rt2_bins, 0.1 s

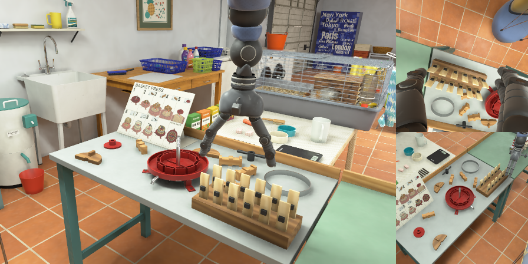R 420 -722 1083, 0 0 -100, 0 100 0, 152, tips 0 -92 177, 15 90 178, -15 90 178. Base. Camera -328 -880 1415, 88 32 -34, 35 -93 4

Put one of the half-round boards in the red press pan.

0 128 128 128 128 128 128 0 128 128 128 128 128 128 128 128 128 128 128 128
